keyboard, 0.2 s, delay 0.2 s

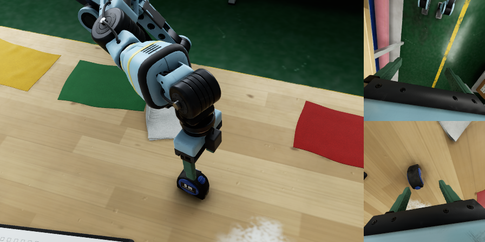R 30 704 463, 7 100 -3, 54 -1 84, 73. L 241 564 1154, 0 100 0, 29 0 96, 110. Camera 802, -1 77 63, 100 2 0

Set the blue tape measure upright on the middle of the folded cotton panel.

R> a2 f1 s1
